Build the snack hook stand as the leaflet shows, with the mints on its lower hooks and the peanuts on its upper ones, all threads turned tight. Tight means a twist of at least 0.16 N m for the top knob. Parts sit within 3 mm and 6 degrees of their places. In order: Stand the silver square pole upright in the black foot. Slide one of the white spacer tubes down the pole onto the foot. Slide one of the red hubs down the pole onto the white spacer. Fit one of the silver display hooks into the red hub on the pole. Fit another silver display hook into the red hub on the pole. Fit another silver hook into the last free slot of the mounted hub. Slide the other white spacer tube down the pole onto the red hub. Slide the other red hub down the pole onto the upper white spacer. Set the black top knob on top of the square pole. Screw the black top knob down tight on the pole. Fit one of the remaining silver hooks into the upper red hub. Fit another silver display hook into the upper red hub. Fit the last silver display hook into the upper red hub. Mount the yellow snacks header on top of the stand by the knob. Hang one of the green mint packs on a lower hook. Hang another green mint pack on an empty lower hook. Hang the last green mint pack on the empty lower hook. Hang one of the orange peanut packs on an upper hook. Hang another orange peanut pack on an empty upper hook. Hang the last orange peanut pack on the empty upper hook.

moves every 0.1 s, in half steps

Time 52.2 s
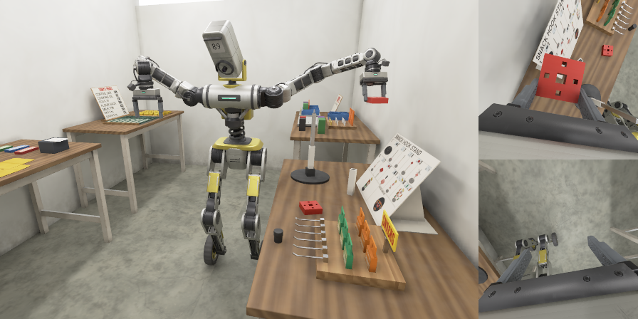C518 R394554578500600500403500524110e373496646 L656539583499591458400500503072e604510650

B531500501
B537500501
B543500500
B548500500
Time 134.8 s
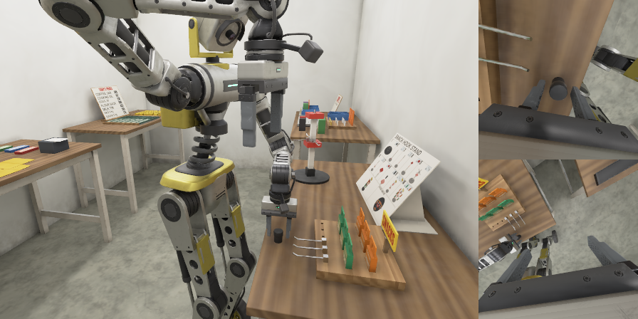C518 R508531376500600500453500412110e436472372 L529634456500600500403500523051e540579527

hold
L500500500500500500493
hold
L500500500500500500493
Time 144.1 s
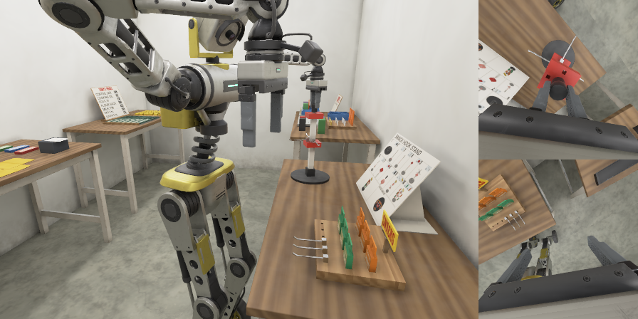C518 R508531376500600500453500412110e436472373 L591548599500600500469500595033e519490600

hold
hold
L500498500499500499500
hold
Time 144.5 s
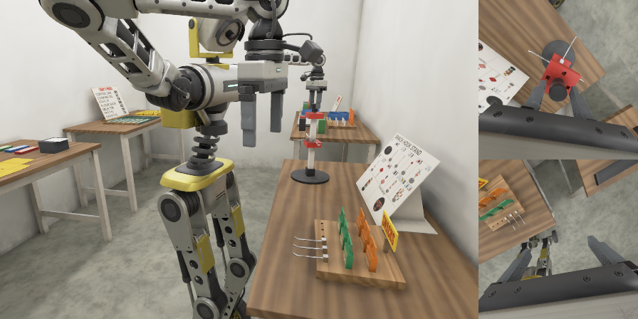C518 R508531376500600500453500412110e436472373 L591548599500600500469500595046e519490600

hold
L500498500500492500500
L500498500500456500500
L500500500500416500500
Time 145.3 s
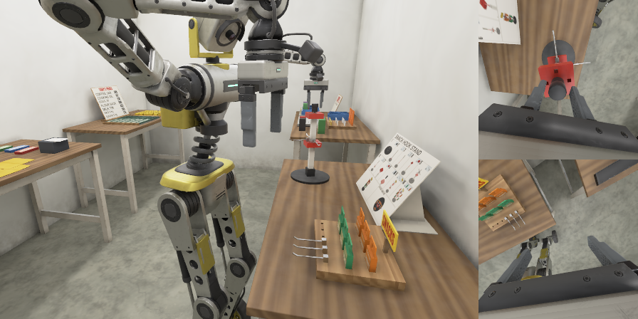C518 R508531376500600500453500412110e436472373 L591548599500600500406500533046e519485599

L500500500500394500500
L500500500499394501500
L500500500500394500500e505478489
L500500500500394500500
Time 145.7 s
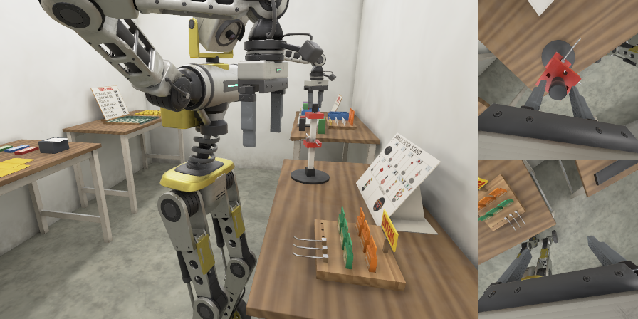C518 R508531376500600500453500412110e436472373 L591548599500600501415500447046e520481597

L500500500500396500500
L500500500500396500500e505474486
L500500500500394500500
L500500500500394500500
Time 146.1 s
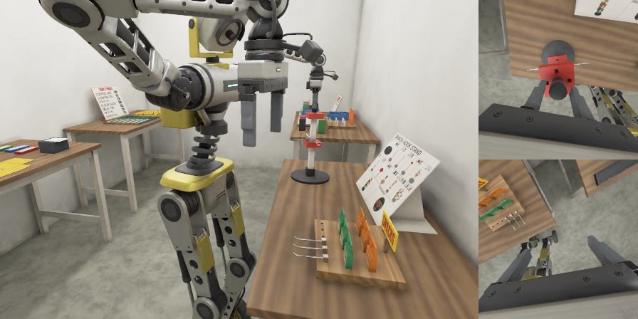C518 R508531376500600500453500412110e436472372 L591548599500600500478500403046e521476594

L500500500500394500500e507474482
L500500500499394499500
L500500500500394500500
L500500500500396500500e514470474
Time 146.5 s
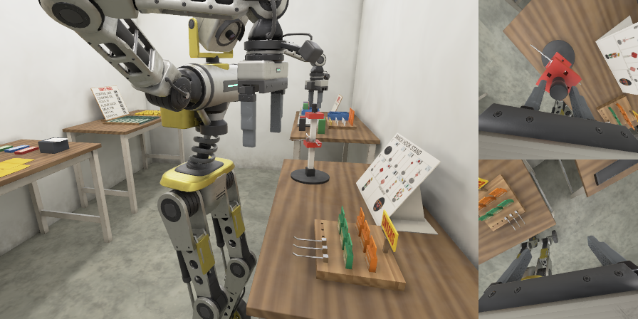C518 R508531376500600500453500412110e436472372 L591548599500600500554500416046e523471590

L500500500500396500500
L500500500500394500500e508484486
L500500500500394500500e501498499
L500500500499394499500e500500500
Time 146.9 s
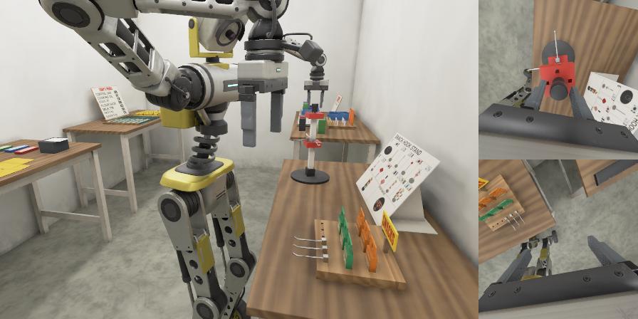C518 R508531376500600500453500412110e436472372 L591548599500600500595500470046e525467586

L500500500499394499500e500500500
L500500500500396500500e499502501
L500500500500396500500e501500499
L500500500500394500500e503498497
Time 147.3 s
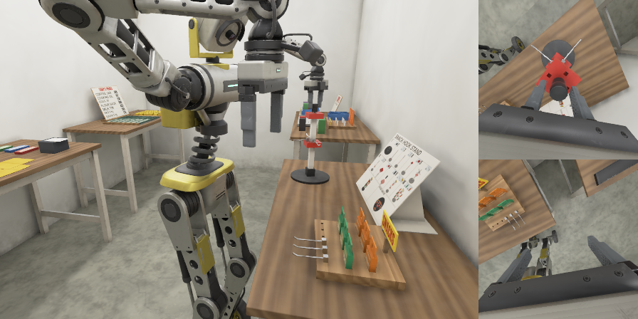C518 R508531376500600500453500412110e436472372 L591548599500600500584500555046e525467586

L500498500500394500500e500500500
L500500500500402500500
L500500500500438500500
L500500500500478500500
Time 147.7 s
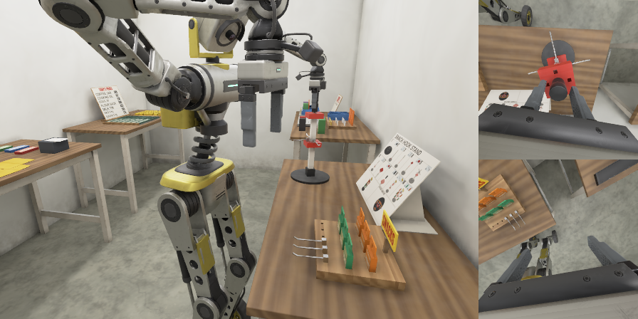C518 R508531376500600500453500412110e436472373 L591548599500600500541500591046e525465585

L500500500
hold
hold
L500500500500500500493
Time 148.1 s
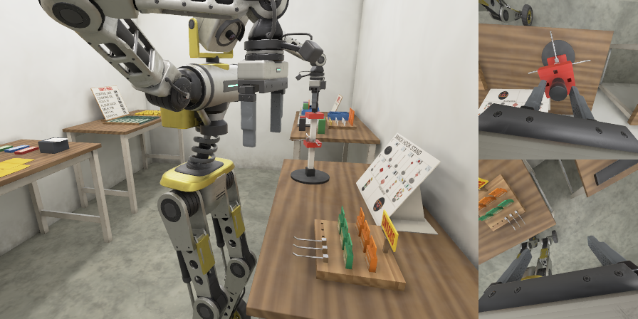C518 R508531376500600500453500412110e436472373 L591548599500600500541500591042e525465585

hold
L500500500500500500493
hold
L500500500500500500493
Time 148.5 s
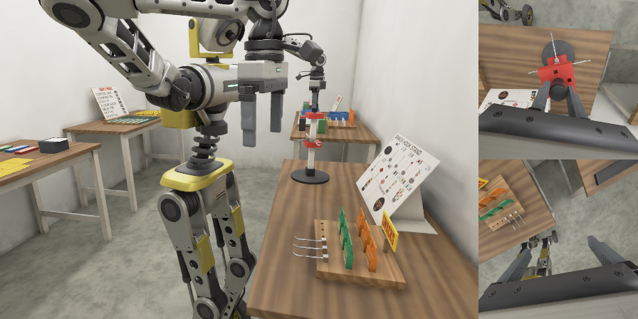C518 R508531376500600500453500412110e436472373 L591548599500600500540500591032e525465585

hold
hold
L500502500
L500504500500508500493
L500504500500544500504
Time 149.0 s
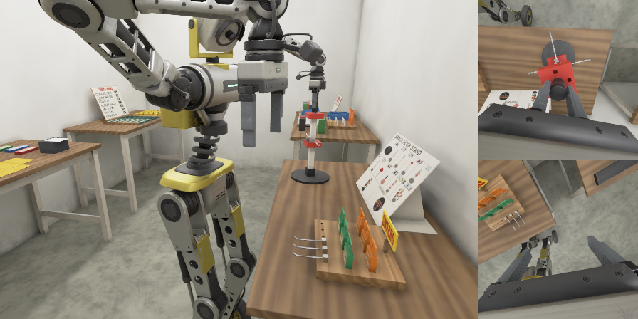C518 R508531376500600500453500412110e436472373 L591548599500600500542500591030e525466585

L500504500500584500500
L500504500500604500500
L501504499500608500500
L501504499500610500500
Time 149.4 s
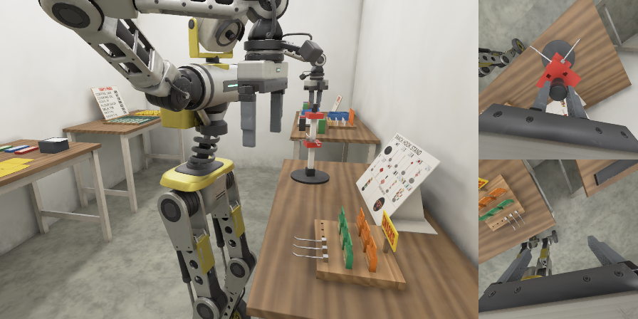C518 R508531376500600500453500412110e436472373 L591548599500600500594500533030e522472590

L500504500500610500500
L500504500500608500500e492524517
L500504500500608500500
L500502500500608500500
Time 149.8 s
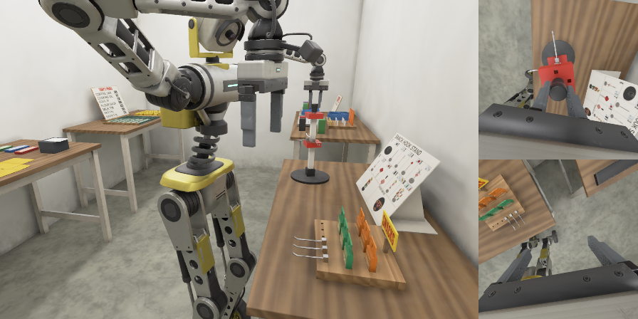C518 R508531376500600500453500412110e436472372 L591548599500600500589500455030e521477594

L500502500500608500500
L500502500500608500500
L500502500500608500500
L500502500500608500500
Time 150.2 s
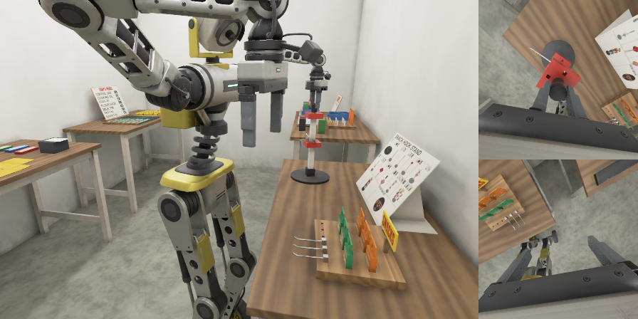C518 R508531376500600500453500412110e436472372 L591548599500600500529500404030e519483598

L500502500500608500500
L500502500499608499500e497514506
L500502500500606500500
L500502500500606500500
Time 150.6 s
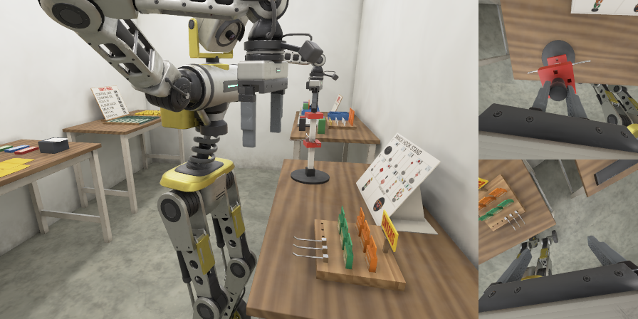C518 R508531376500600500453500412110e436473373 L591548599500600500460500408030e519486599

L501502501500608500500
L501502501500608500500
L500502500500606500500
L500502500500606500500
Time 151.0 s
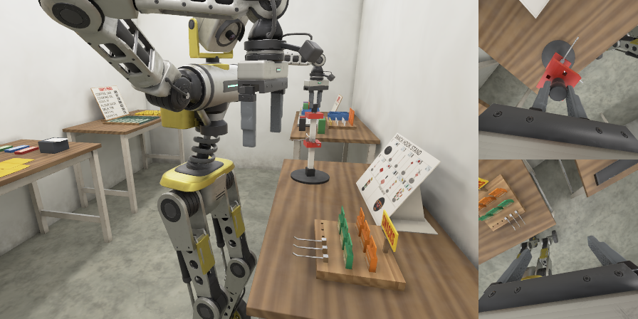C518 R508531376500600500453500412110e436472373 L591548599500600500403500474030e519490600

L500502500500608500500
L500502500500608500500
L500502500500606500500
L500502500500606500500
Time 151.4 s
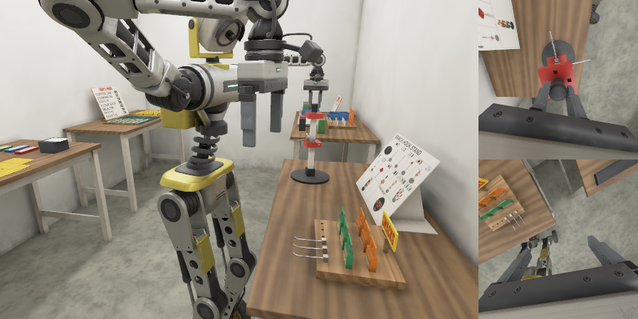C518 R508531376500600500453500412110e436472373 L591548599500600500410500543030e519493601

L501502501500608500500
L501502501500608500500
L500502500500600500500
L500500500500562500500
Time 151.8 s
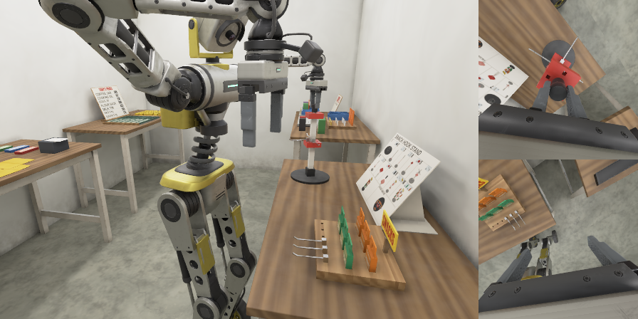C518 R508531376500600500453500412110e436472373 L591548599500600500472500596030e519495602

L500500500500522500500
hold
hold
L500500500500500500516
hold
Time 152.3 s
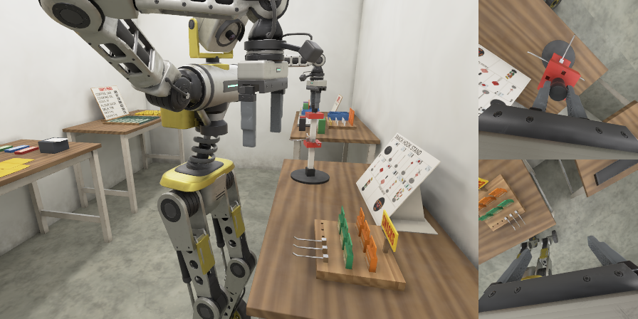C518 R508531376500600500453500412110e436472373 L591548599500600500475500597030e519495602

hold
hold
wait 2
L500500500500476500500
L500500500500434500500
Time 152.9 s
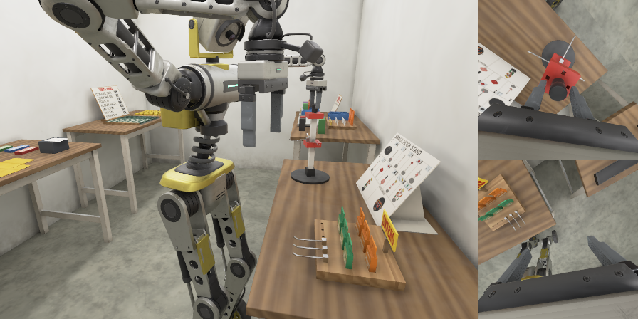C518 R508531376500600500453500412110e436472373 L591548599500600500469500595046e519495602

L500500500500404500500
L500500500500394500500
L500500500500394500500
L500500500500394500500
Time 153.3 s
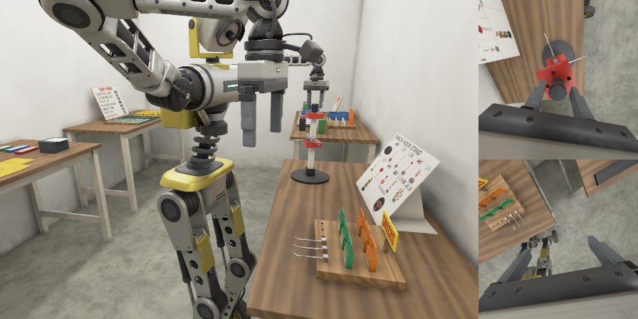C518 R508531376500600500453500412110e436472373 L591548599500600500412500548046e519493601

L500500500500394500500
L500500500500394500500
L500500500500394500500
L500500500500394500500
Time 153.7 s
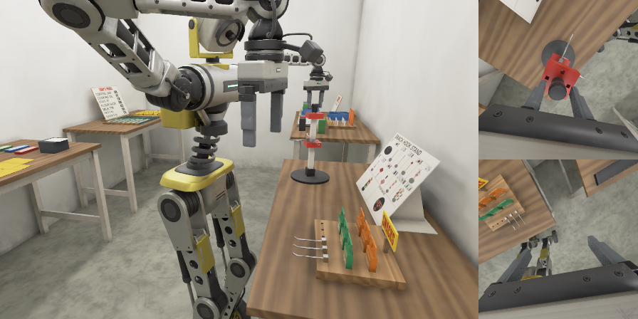C518 R508531376500600500453500412110e436472373 L591548599500600500404500471046e519491601

L500500500500392500500
L500500500500392500500e501480493
L500500500500394500500
L500500500499394499500
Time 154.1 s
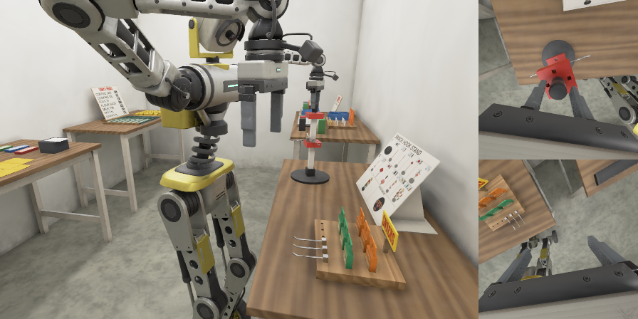C518 R508531376500600500453500412110e436472373 L591548599500600501446500416046e519487599

L500500500499394499500
L500500500500394500500
L500500500499394501500
L500500500500394500500
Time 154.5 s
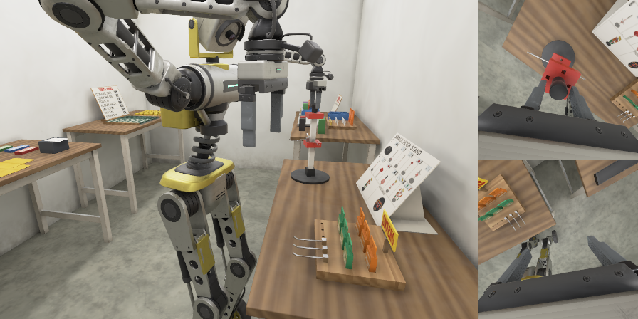C518 R508531376500600500453500412110e436472373 L591548599500600500532500405046e519483598

L500500500500394500500e504474487
L500500500500394500500
L500500500500394500500
L500498500500394500500
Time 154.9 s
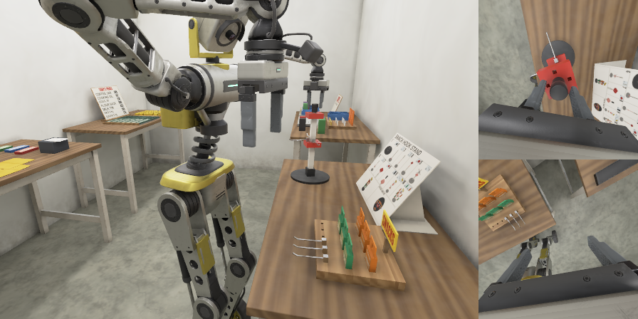C518 R508531376500600500453500412110e436472373 L591548599500600500590500456046e520478595

L500500500500394500500
L500500500500392500500e510472481
L500500500499392499500
L500500500499394499500
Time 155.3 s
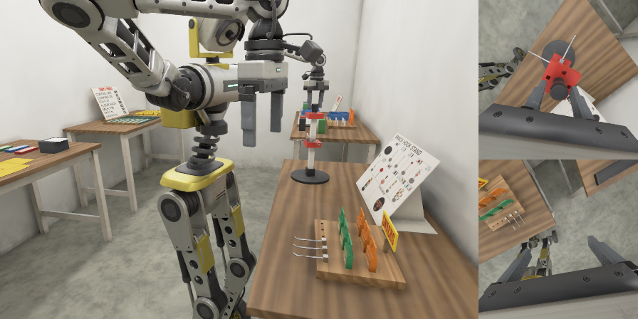C518 R508530376500600500453500412110e436472373 L591548599500600500597500525046e522473591

L500500500500394500500
L500500500500394500500e515470473
L500500500500418500500
L500500500500460500500
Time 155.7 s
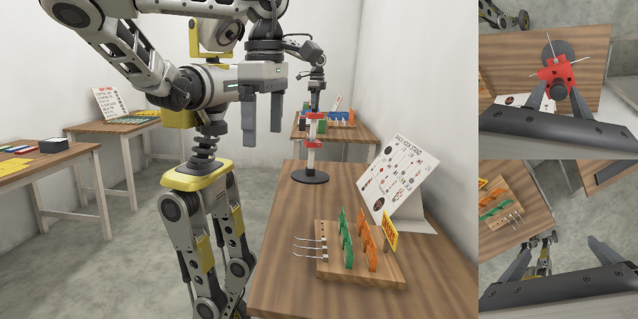C518 R508531376500600500453500412110e436472372 L591548599500600500547500588046e525467586

hold
hold
L500500500500502500493
hold
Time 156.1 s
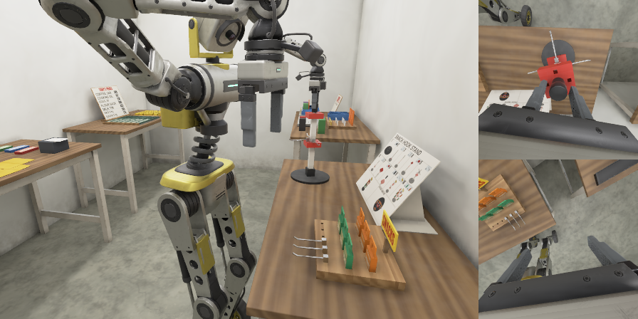C518 R508531376500600500453500412110e436472373 L591548599500600500543500590039e525467586

L500500500500500500493
hold
L500500500500500500493
hold
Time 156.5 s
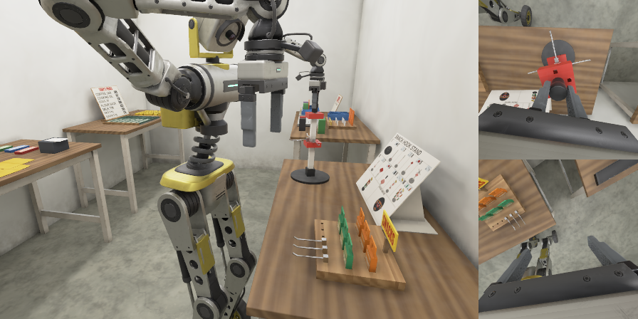C518 R508531376500600500453500412110e436472373 L591548599500600500543500590031e525467586

hold
hold
L500502500500508500493
L500504500500544500504
L500504500500584500500
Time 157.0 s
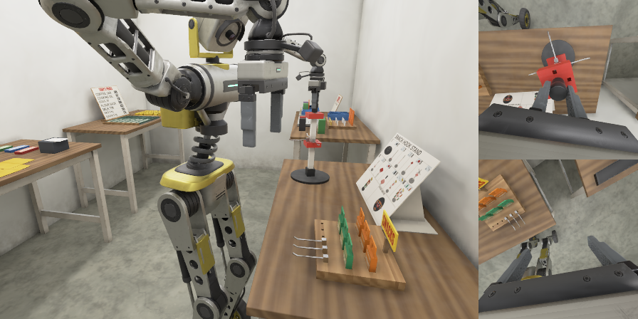C518 R508531376500600500453500412110e436472373 L591548599500600500555500584030e524468587

L500502500500604500500
L500502500500608500500e490526521
L500502500500608500500
L500502500500608500500
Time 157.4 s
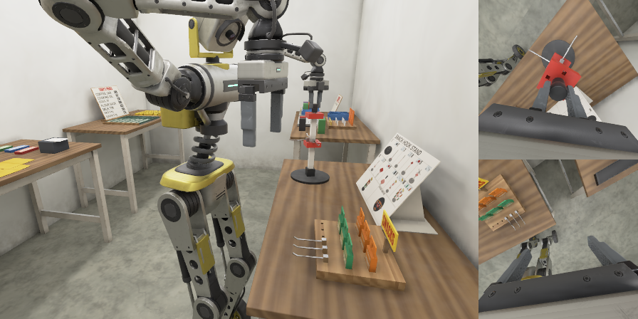C518 R508531376500600500453500412110e436472373 L591548599500600500598500520030e522474592

L500502500500608500500
L500502500500606500500
L500502500500606500500
L500502500500608500500e496518510
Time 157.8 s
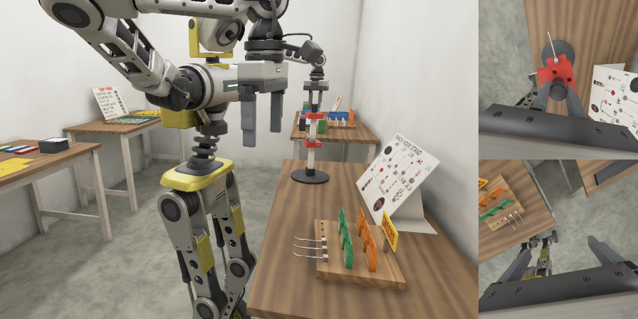C518 R508531376500600500453500412110e436472372 L591548599500600500583500444030e520480596

L500502500501608499500
L500502500501606499500
L500502500500606500500
L500502500500608500500
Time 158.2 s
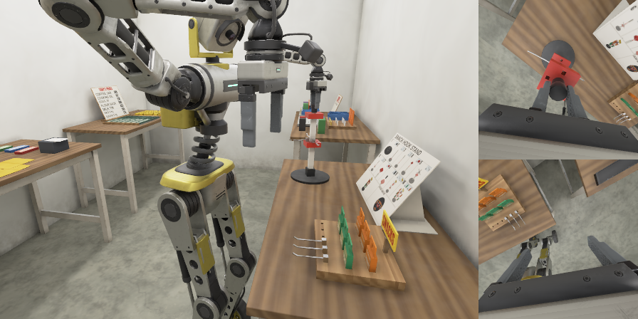C518 R508531376500600500453500412110e436472372 L591548599500600500517500401030e519484598

L500502500500608500500
L500502500500606500500
L501502501500606500500
L501502501500608500500
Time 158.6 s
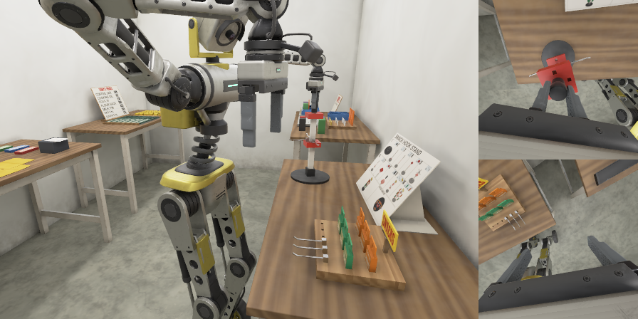C518 R508531376500600500453500412110e436472372 L591548599500600500441500419030e519488600

L500502500500608500500
L500502500500606500500
L500502500500606500500
L500500500500608500500
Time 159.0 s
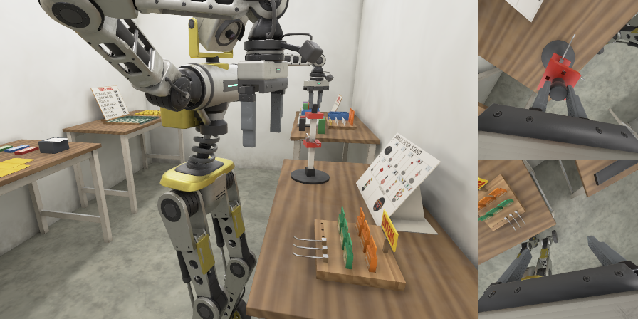C518 R508531376500600500453500412110e436472372 L591548599500600500401500486030e519491601

L500500500500608500500
L500500500500606500500
L500500500500606500500
L500500500499608499500
